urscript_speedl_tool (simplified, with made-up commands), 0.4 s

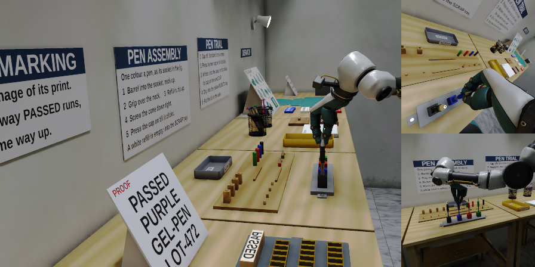R 329 265 1145, 0 100 -1, -40 0 92, 1, tips 14 38 124, 24 54 126, 6 54 125, -11 43 56, -22 41 51. Base. Camera 394, -1 20 98, 100 5 0

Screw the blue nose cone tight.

speedl(in_tool([0.000, -0.001, -0.001, 0.00, -0.01, -1.33]), a=5)
rq_move(233)
set_thumb([-0.007, -0.040, 0.010])
set_index([0.004, 0.031, 0.008])
set_middle([0.002, 0.020, 0.003])
set_ring([0.000, 0.000, 0.000])
set_little([0.000, 0.000, 0.000])
set_base([0.000, 0.000, 0.000])
